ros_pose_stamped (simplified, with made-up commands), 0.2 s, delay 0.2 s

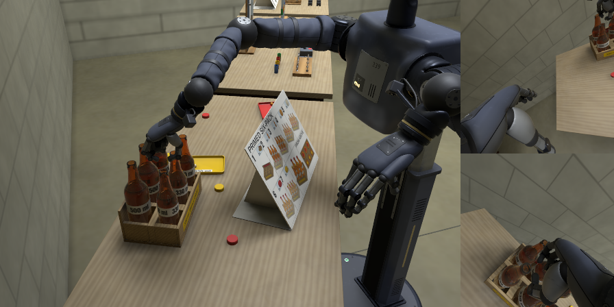R 705 -51 260, 0 0 -100, 95 -32 0, 11, tips 18 28 107, 18 65 108, 7 43 69, -10 40 60, -21 39 54. L 403 413 400, 0 0 -100, -100 0 0, 96, tips 15 12 123, 21 -106 124, 4 -106 125, -13 -107 122, -28 -104 102. Base. Camera 848 918 903, -27 -79 -54, -94 34 -2
right_pose: {position: {x: 0.7045, y: -0.0514, z: 0.2603}, orientation: {x: 0.811, y: 0.585, z: 0.000, w: 0.002}}
right_gripper: {position: 0.0112}
right_thumb: {thumb_x: 0.0179, thumb_y: 0.0281, thumb_z: 0.1071}
right_index: {index_x: 0.0177, index_y: 0.0653, index_z: 0.1081}
right_middle: {middle_x: 0.0065, middle_y: 0.0431, middle_z: 0.0689}
right_ring: {ring_x: -0.0098, ring_y: 0.0399, ring_z: 0.0596}
right_little: {little_x: -0.0214, little_y: 0.0392, little_z: 0.0538}
left_pose: {position: {x: 0.4032, y: 0.4130, z: 0.3998}, orientation: {x: 0.707, y: -0.707, z: 0.000, w: 0.001}}
left_gripper: {position: 0.0960}
left_thumb: {thumb_x: 0.0150, thumb_y: 0.0120, thumb_z: 0.1231}
left_index: {index_x: 0.0211, index_y: -0.1056, index_z: 0.1242}
left_middle: {middle_x: 0.0039, middle_y: -0.1062, middle_z: 0.1253}
left_ring: {ring_x: -0.0126, ring_y: -0.1069, ring_z: 0.1215}
left_little: {little_x: -0.0281, little_y: -0.1044, little_z: 0.1022}
base: {forward: 0.0000, left: 0.0000, turn_left: 0.000}

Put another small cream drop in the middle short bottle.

right_pose: {position: {x: 0.6530, y: -0.1256, z: 0.2936}, orientation: {x: 0.835, y: 0.551, z: -0.002, w: 0.000}}
right_gripper: {position: 0.0108}
right_thumb: {thumb_x: 0.0176, thumb_y: 0.0284, thumb_z: 0.1069}
right_index: {index_x: 0.0177, index_y: 0.0656, index_z: 0.1081}
right_middle: {middle_x: 0.0065, middle_y: 0.0432, middle_z: 0.0739}
right_ring: {ring_x: -0.0101, ring_y: 0.0400, ring_z: 0.0633}
right_little: {little_x: -0.0214, little_y: 0.0393, little_z: 0.0583}
left_pose: {position: {x: 0.4029, y: 0.4125, z: 0.4003}, orientation: {x: 0.707, y: -0.707, z: 0.000, w: 0.000}}
base: {forward: 0.0001, left: 0.0000, turn_left: 0.000}
